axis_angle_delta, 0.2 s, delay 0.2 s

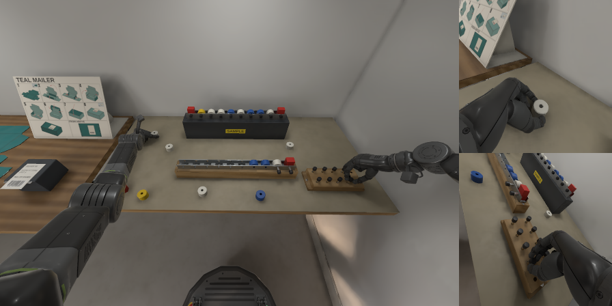R 445 -469 63, -3 4 -100, 78 63 0, 10, tips 15 33 125, 24 57 126, 6 59 126, -10 40 66, -21 39 59. L 755 404 17, 64 -38 -67, -51 -86 0, 20, tips 15 -21 125, 15 -69 126, 7 -43 74, -10 -40 66, -21 -39 59. Base. Head 0 45. Camera 92 -1 586, 68 0 -73, 0 -100 0

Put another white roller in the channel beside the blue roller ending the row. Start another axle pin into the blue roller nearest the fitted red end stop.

right position: 0.0 0.0 0.7; gripper: 0.0; thumb: 0.1 1.4 -0.5; index: -0.1 -0.7 -0.3; middle: 0.0 -0.6 -0.3; ring: 0.0 0.0 -0.3; little: 0.1 0.0 -0.3
left position: 0.0 0.0 -0.1; gripper: 0.3; thumb: 0.2 -1.7 -0.4; index: 0.3 1.8 -0.5; middle: 0.0 0.0 -0.3; ring: 0.0 0.0 -0.3; little: 0.1 0.0 -0.3
base: 0.0 0.0 0.0
